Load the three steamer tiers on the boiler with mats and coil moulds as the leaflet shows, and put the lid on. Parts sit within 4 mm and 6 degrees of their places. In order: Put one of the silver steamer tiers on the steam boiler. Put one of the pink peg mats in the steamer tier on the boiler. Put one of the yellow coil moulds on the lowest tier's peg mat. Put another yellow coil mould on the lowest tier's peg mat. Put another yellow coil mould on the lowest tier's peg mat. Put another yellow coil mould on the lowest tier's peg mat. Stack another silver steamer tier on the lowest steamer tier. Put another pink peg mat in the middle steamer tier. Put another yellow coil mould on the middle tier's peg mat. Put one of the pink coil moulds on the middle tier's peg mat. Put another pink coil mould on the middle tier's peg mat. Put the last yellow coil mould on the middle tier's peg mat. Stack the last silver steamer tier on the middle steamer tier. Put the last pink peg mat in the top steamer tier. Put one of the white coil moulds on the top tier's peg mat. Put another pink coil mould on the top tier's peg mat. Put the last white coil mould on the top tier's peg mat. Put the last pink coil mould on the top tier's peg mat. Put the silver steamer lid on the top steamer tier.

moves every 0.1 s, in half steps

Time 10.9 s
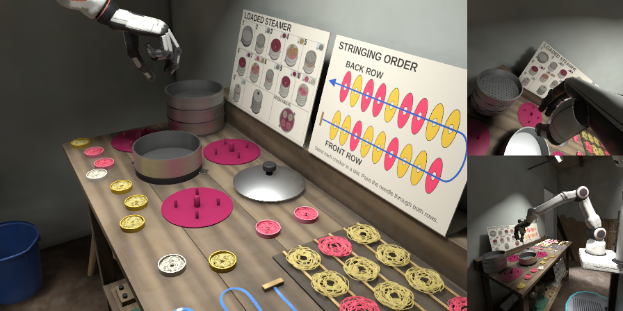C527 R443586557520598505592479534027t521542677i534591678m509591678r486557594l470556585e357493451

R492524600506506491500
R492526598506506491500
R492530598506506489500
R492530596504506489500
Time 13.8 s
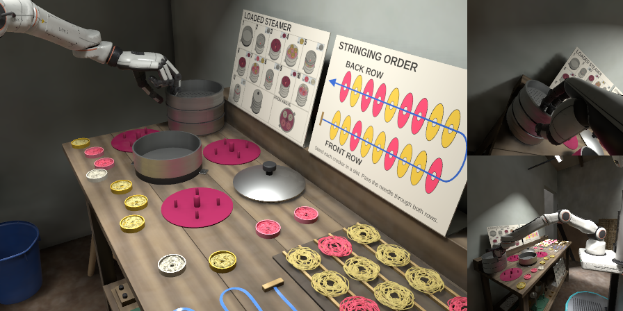C527 R438620606537592508590462521026t521543677i534590678m509590678r486557594l470556585e360536495

Rt500506500i500494500m500494500
Rt500505500i500494500m500494500
Rt500505500i500494500m500494500
Rt500505500i500494500m500494500
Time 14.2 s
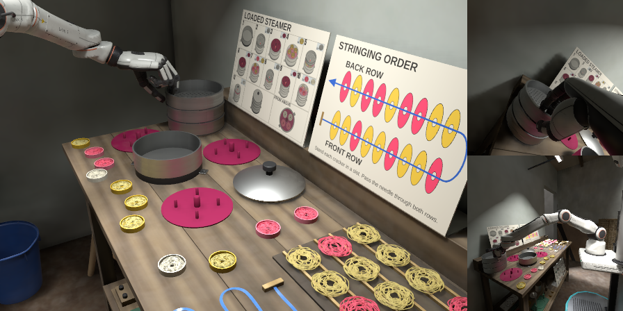C527 R438620606537592508590462521010t521550677i534582679m509581678r486557594l470556585e360536495

Rt500505500i500493500m500494500
Rt500503500i500493500m500494500
Rt500506498i499497498m500497498
Rt501515494i498494496m500494495r500500496l500500497
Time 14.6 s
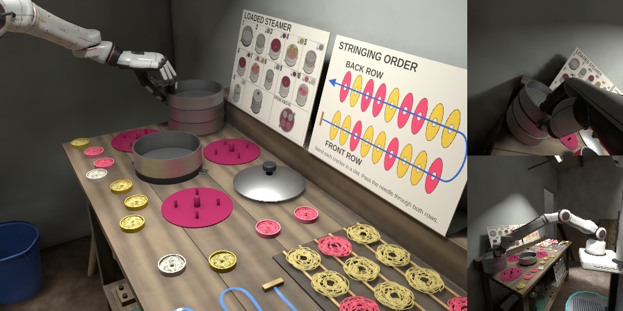C527 R438620606537592509590462521003t521552677i534576679m509576679r486557594l470556585e360536495

Rt503524491i497491495m499491494l501500496
Rt503523491i498490496r500500496l501501496
Ri498489496m499489495r500500496l501501496
Rr500500496
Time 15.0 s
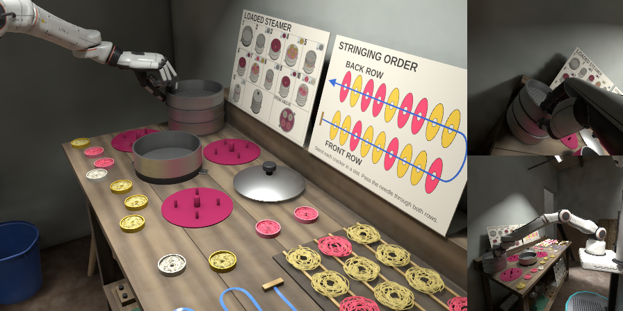C527 R438621606537593508590462521000t521555676i534577678m509577678r486557588l470557580e360536495

Ri497489496r500501496l501501497
R499494496t502521492r500501496l500501497
R499492494
Rr499501496l500501497
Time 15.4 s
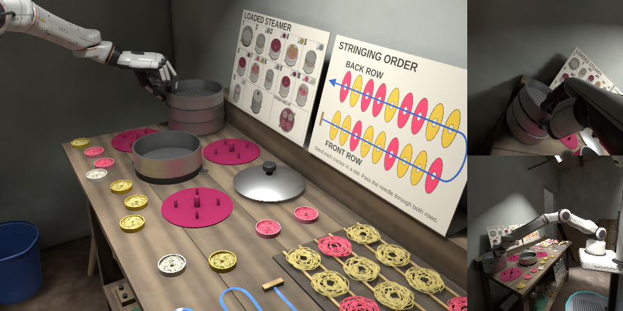C527 R438620606537593509590462521000t521555676i533576678m509577678r486558583l470558576e360536494

hold
R500498498
Rr500502498l500501498
R500492498
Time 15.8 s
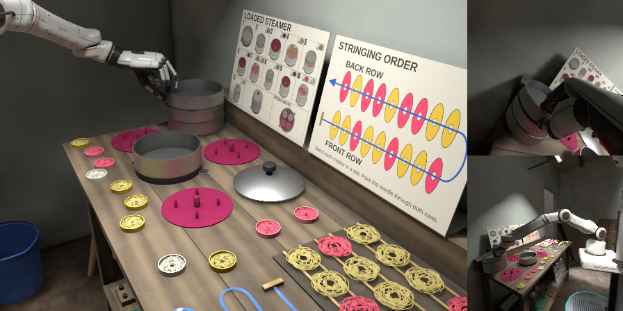C527 R438620606537593508590462521000t521555676i533576678m509577678r486559580l469559573e360536495

R499480496
R498470489
R493470474500502498500
R489476453500504498500
